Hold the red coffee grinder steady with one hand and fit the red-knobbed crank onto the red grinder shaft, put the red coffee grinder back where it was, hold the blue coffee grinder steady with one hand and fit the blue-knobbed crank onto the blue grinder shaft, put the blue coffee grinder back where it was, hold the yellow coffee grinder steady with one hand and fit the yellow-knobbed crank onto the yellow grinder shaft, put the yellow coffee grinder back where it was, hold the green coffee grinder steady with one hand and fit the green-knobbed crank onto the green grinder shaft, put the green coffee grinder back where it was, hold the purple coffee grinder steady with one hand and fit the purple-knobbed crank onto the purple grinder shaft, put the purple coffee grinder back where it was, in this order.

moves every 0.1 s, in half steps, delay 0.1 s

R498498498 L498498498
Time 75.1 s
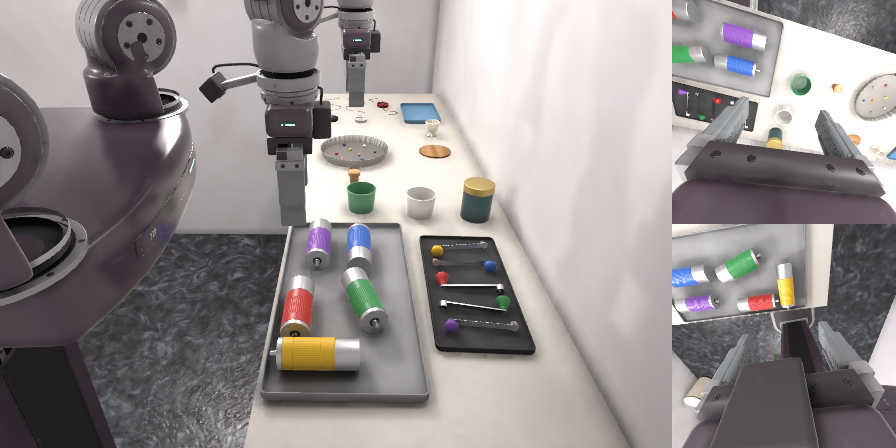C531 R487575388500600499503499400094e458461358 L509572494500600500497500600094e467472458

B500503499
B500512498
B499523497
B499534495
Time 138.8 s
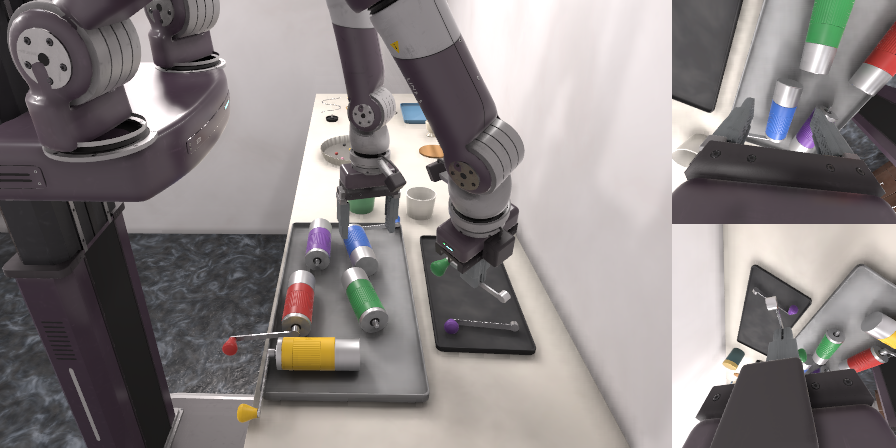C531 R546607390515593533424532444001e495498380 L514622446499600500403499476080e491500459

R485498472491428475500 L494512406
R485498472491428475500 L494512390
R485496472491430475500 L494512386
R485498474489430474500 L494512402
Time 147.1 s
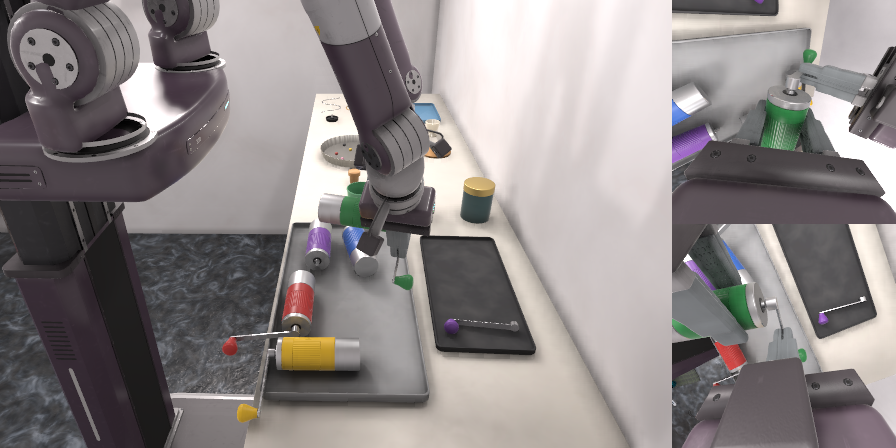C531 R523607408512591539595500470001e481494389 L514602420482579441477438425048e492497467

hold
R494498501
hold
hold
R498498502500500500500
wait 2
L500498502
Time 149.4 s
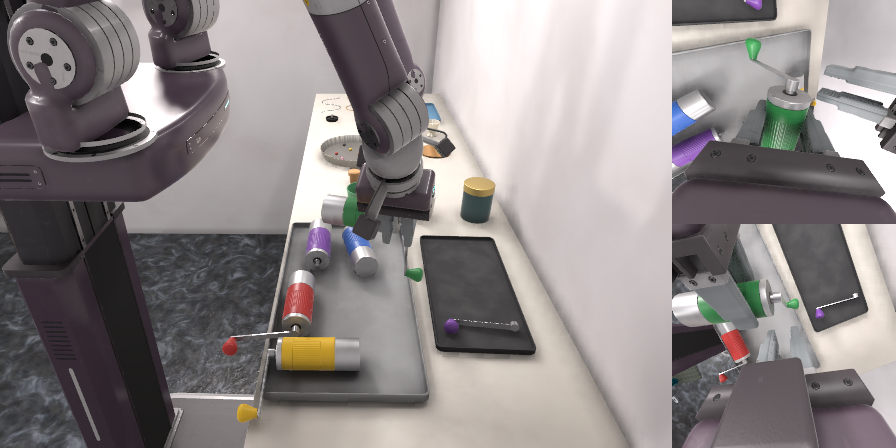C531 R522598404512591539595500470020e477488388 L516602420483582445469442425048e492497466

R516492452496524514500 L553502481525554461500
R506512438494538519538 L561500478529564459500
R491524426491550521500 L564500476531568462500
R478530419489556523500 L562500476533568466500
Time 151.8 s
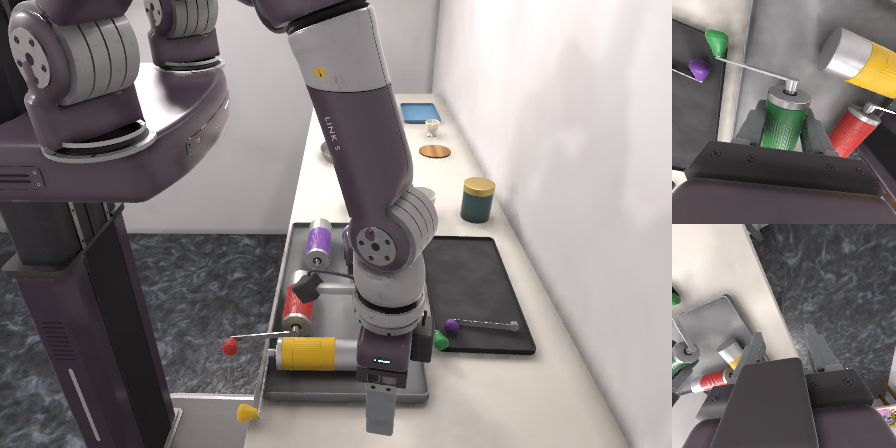C531 R512616345500600500480500402058e484497362 L514633406499600501401499488048e485519436

L494534501
L498524502
L498512502
L498506502500500498523
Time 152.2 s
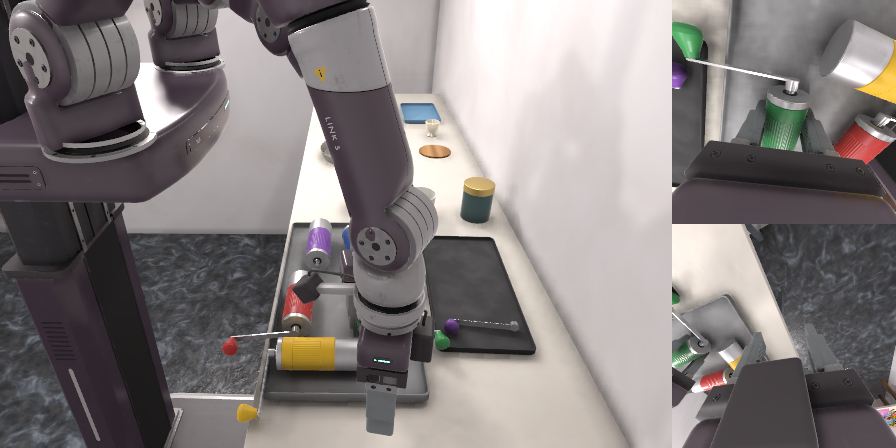C531 R512616345500600500480500402058e484497362 L513641406499600501401499488048e484526435

hold
hold
hold
hold
hold
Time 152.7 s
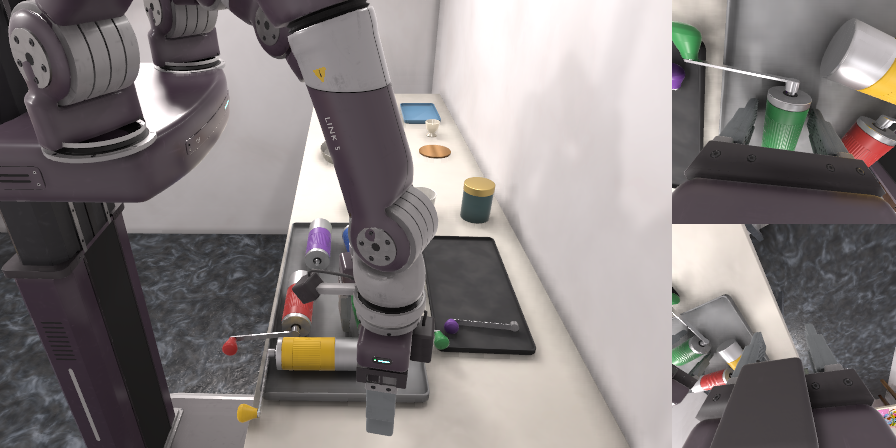C531 R512616345500600500480500402058e484497362 L513641406500600501401500488071e484527435

hold
R500498502 L498496502
R506498503498500500500 L498486502
R516500504496500499500 L498470502
R533506508492500497500 L497450506
R547510514490500497500 L494436513500502502500
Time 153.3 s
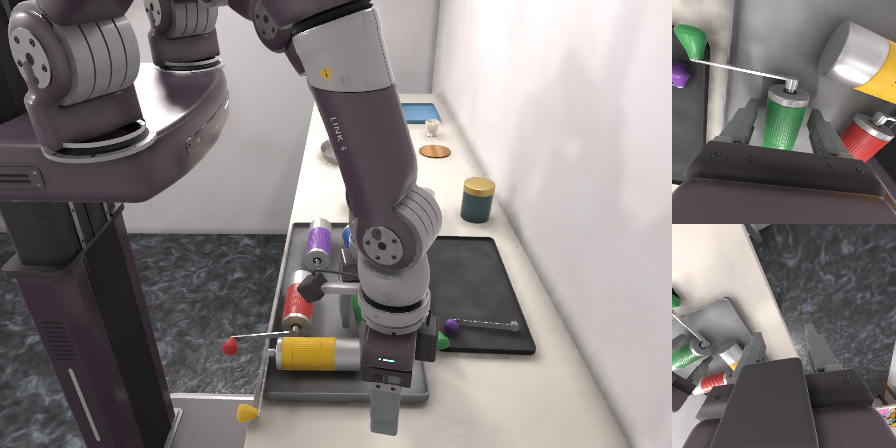C531 R513617345500600499479499402058e485497362 L513638406500600501401500488071e484524435

R556510523488500496500 L483442536499504506500
R562510534486500496500 L470458561501506508509
R564512551486500498500 L456478589501508510500
R564512567486500496500 L448492608500508514500
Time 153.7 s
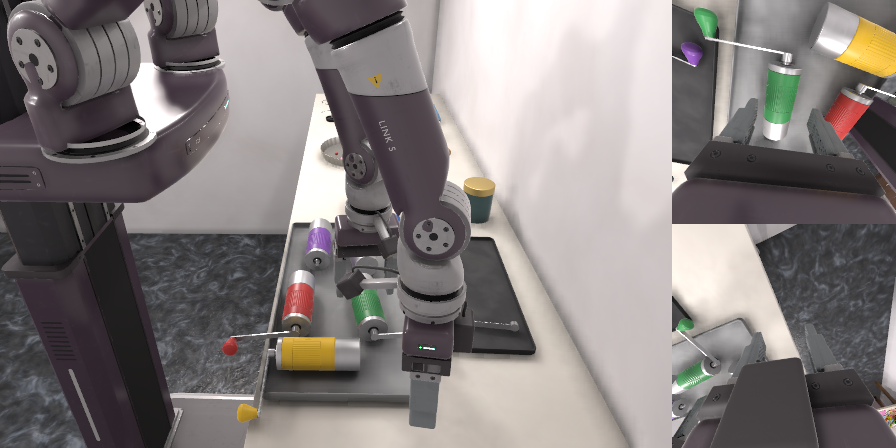C531 R526619349502600491479491403058e491502369 L510627413497600500401498490073e484511439

R564512587486500496500 L442498620500510516500
R565512607486500496500 L440498619500510514500
R567512625488500496500 L445498612500510514500
R565512637488500496500 L451498599500508512500
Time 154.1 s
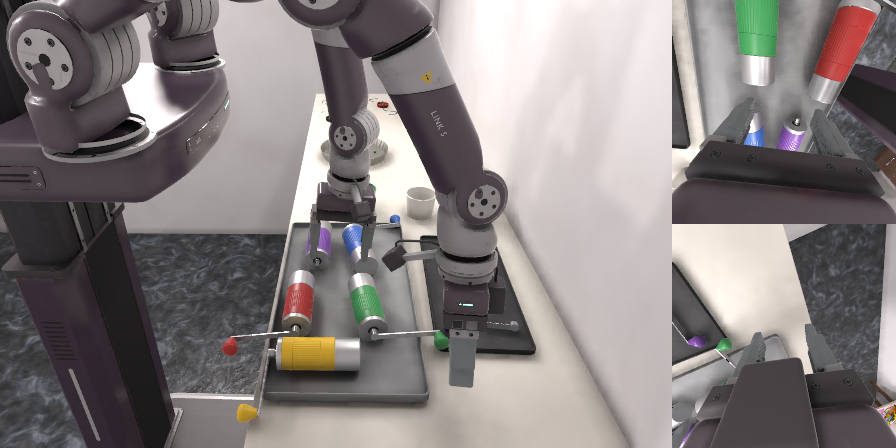C531 R540623367503598480479481404058e498510385 L499626437488599500401488497080e486503450

R559512639488498496500 L460500576501506510500
R552510630490498497500 L471500551501504506500
R540508600494500497500 L485498526501502504500
R526506568496500498500 L493498509
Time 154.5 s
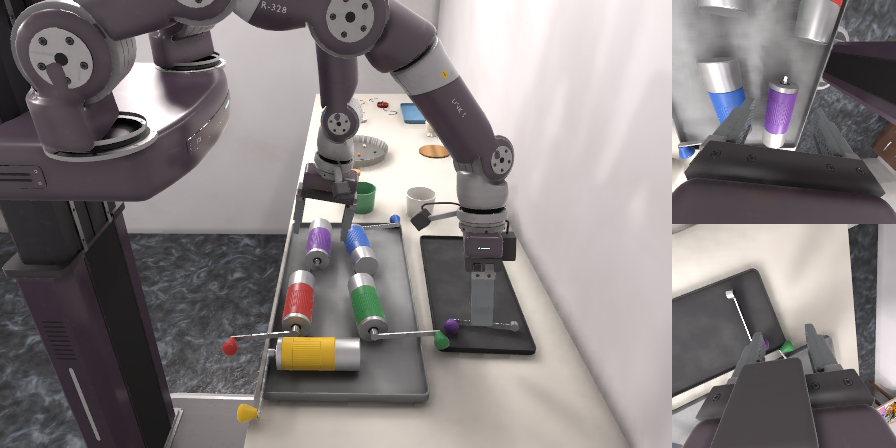C531 R554625395504596471479472406058e502522406 L491626453482598500402482502080e488501460

R512502536 L496500501
R502500512
hold
R498498500
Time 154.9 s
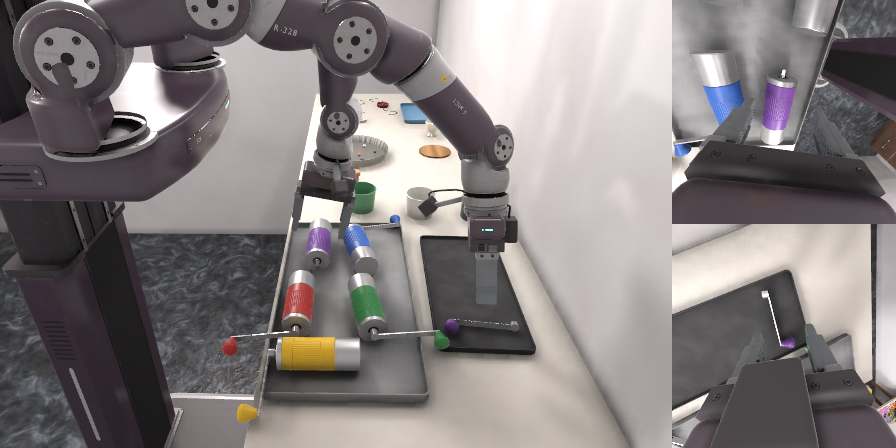C531 R558626405505595469478471407058e502528412 L491626455481598501402481502080e489501460

hold
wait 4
R498498498
hold
hold
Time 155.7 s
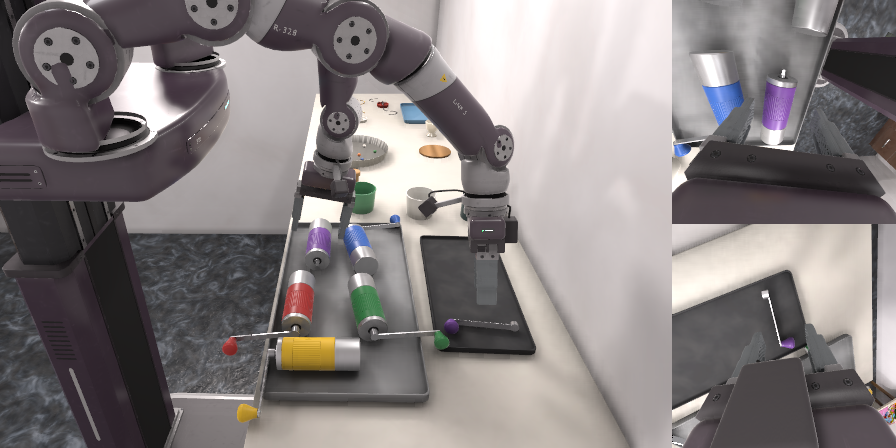C531 R558626405505595469479471407058e502528411 L491626455481598501402481502080e489501460

hold
R498510498500498500460 L496510499500502500482
R501524496500498500460 L496524499
R502542496500500500477 L496538499
R502552498500500500500 L496548499
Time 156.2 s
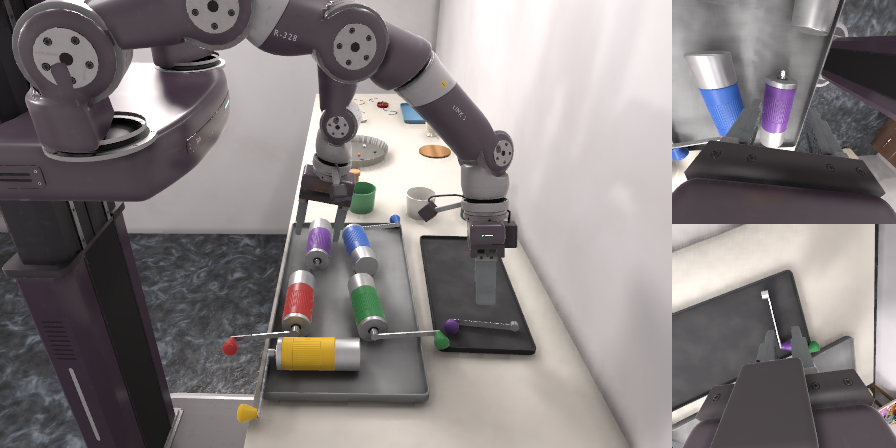C531 R558629404505595469479471407018e502530411 L490628455480598501402480503062e489504460

R500550498 L498546500498500500500
R498540500 L498536500
R498526502 L498524500
R498514502 L498514500
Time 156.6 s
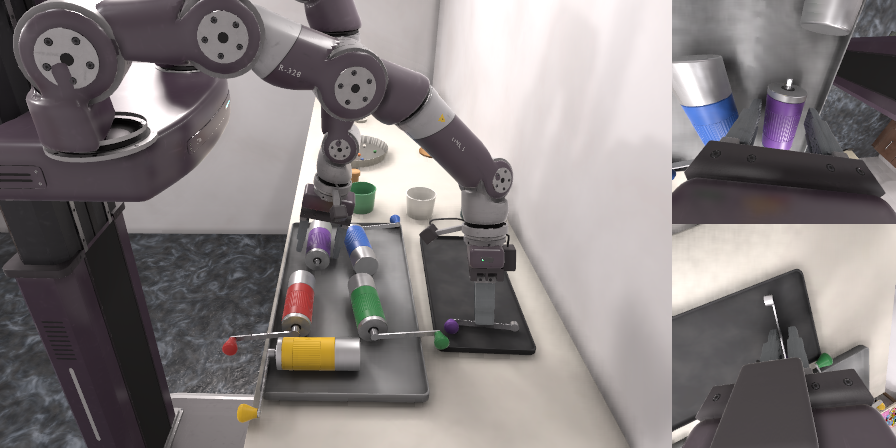C531 R559640404505595469479471407014e502542411 L490638454480598501402480503062e491513459

R498504500 L498504500
hold
hold
R498500500500500500486 L500498500500500498460
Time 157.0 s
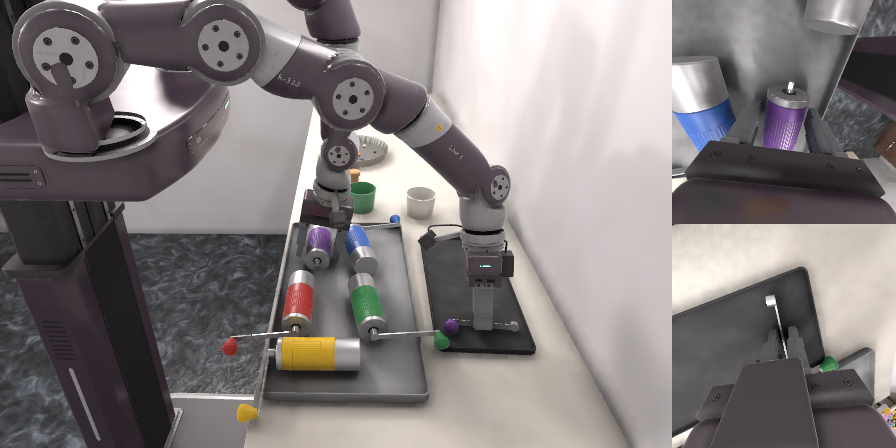C531 R559642404505595469479471407014e502544411 L490640454480598500402480503062e491515459

L500500500500500500460
L498500500500500500460
L498500500500500500490
L498500500500500500490
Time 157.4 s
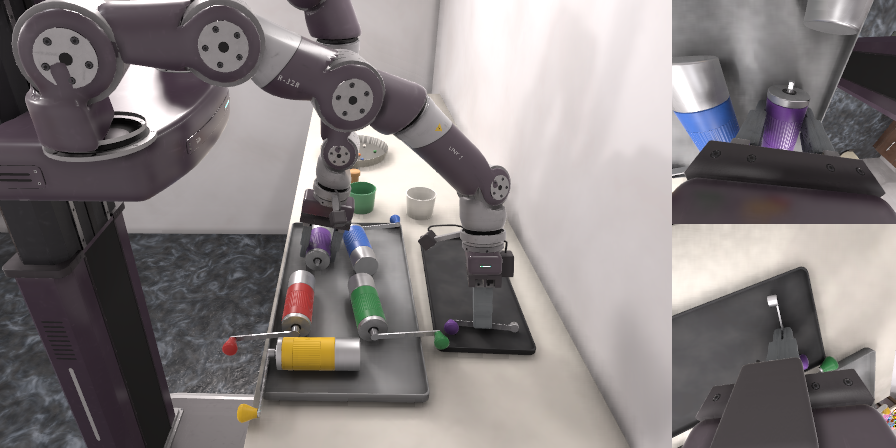C531 R559642404505595469479471407001e502545411 L490640454481598500402481503048e491515459

L498500500500500500490
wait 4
R498486500 L498486500
R498468500 L498470500
R498438500 L498440500
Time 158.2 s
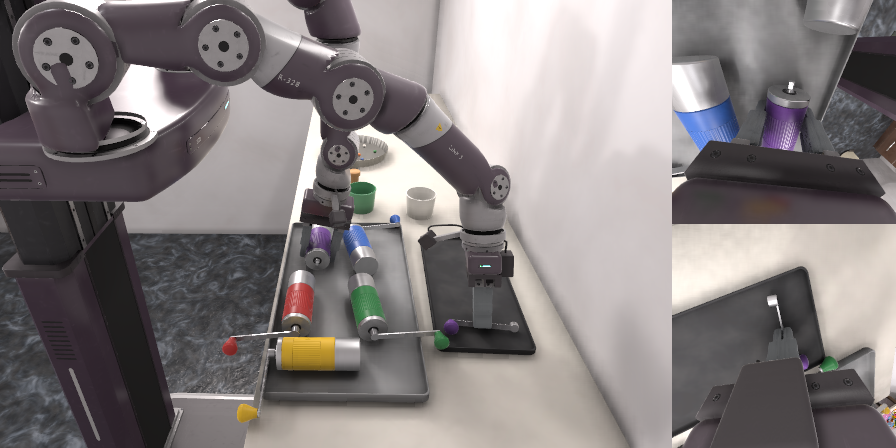C531 R559641404505595469480471407001e502544411 L490639454481598500402481503048e491514459

R496414499500498500500 L498414500500496500500
R494398503504494502500 L505398495496486499500
R489396507507486505500 L514394488490470499500
R482408514515468508500 L525402479482450502500
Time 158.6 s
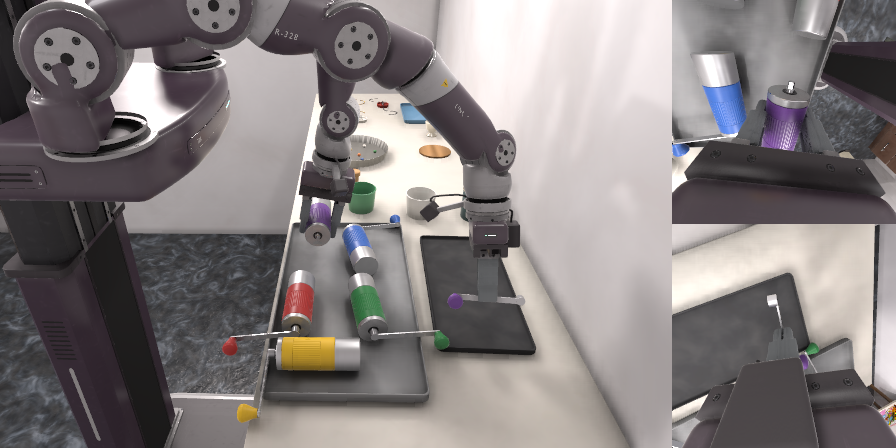C531 R559625404506595471482472406001e502526411 L491623454482598498402482499048e487498461

R475426521525450513500 L534416472475436505500
R470452526532434514500 L538438469473428509500
R468474530537426509500 L541458467470424512500
R466486532540422503500 L543476465467424518500
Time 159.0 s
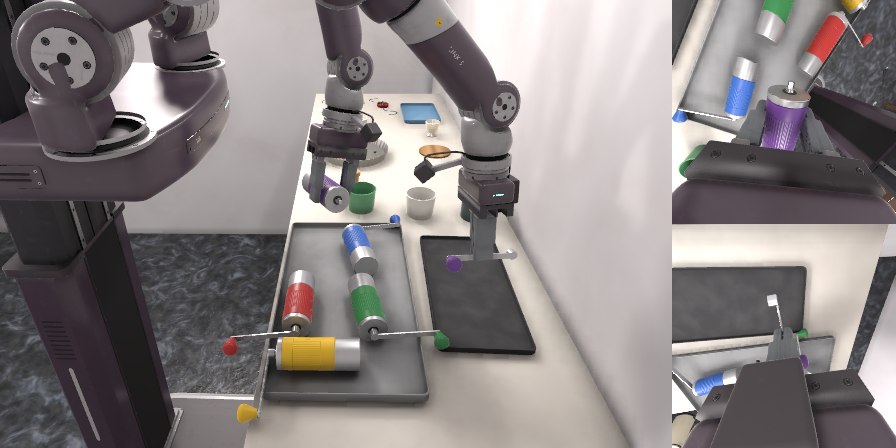C531 R554610408506599489517488402001e499506407 L497605449485595474412475460048e482486471

R466492532541422497500 L544486467465426524500
R468496532541422491500 L544490469464428530500
R466496532540424485500e499504480 L542490471465432534500e525542527
R466494532541426477500 L538492473467442534500
